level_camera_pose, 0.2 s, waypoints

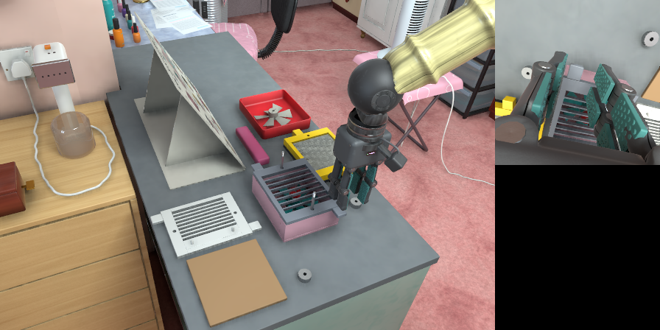R 207 575 592, -1 100 0, -92 -1 -39, 35. Base. Camera 705, 1 65 76, 100 -2 0
R552644398499600500408499461035 B500500500

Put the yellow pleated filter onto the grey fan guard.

R554639405500600500408499460039 B499500500
